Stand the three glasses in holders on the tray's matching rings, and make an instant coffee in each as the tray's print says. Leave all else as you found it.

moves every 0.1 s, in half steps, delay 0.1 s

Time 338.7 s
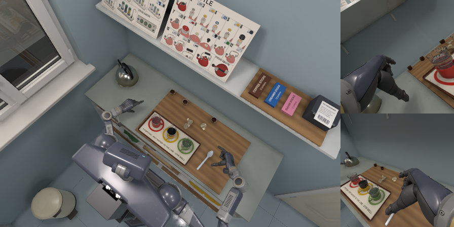C565 R595819326445575536540487591072t516488623i516605624m506543574r490540566l479539560e576793217 L468853425559571538440571462072t515512623i515395624m506456574r490460566l478461560e432870332

hold
hold
hold
hold
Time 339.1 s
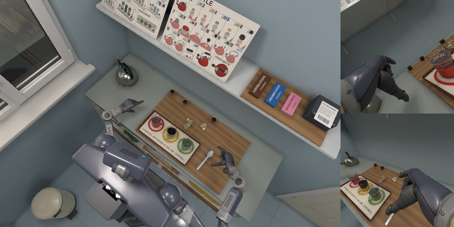C565 R595819326445575536540487591072t516488623i516605624m506543574r490540566l479539560e576793217 L468853425559571538440571462072t515512623i515395624m506456574r490460566l478461560e432870332

hold
hold
hold
hold
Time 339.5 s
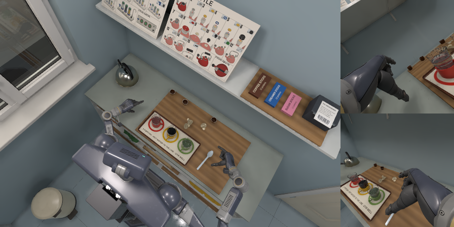C565 R595819326445576536540487591072t516488623i516605624m506543574r490540566l479539560e576793217 L468853425559571538440571462072t515512623i515395624m506456574r490460566l478461560e432870332

hold
hold
hold
hold
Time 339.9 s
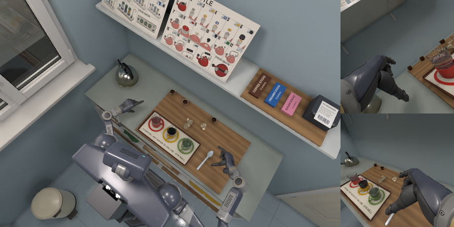C565 R595819326445576536540487591072t516488623i516605624m506543574r490540566l479539560e576793217 L468853425560571538440571462072t515512623i515395624m506456574r490460566l478461560e432870332

hold
hold
hold
hold
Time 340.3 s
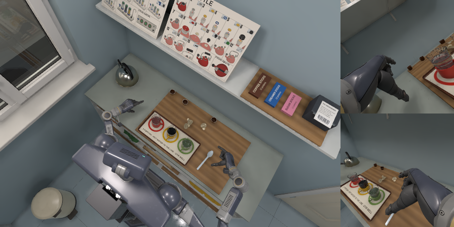C565 R595819326445576536540487591072t516488623i516605624m506543574r490540566l479539560e576793217 L468853425560571538440571462072t515512623i515395624m506456574r490460566l478461560e432870332

done
